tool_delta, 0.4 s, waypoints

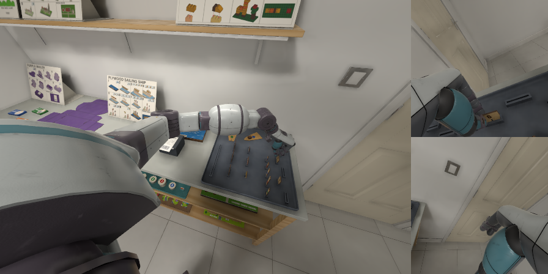R 556 143 93, 0 100 0, 74 0 68, 119, tips 21 -14 152, 30 130 154, 6 130 155. L 403 589 477, 9 100 -4, -99 9 7, 0, tips 21 -47 153, 25 -66 155, 9 -54 83. Base. Head 48 44. Camera 639, 0 69 72, 100 0 0

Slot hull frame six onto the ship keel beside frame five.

R500500500500500500500 L499499470499499499500t500493498i501507498m500499497 B500500500
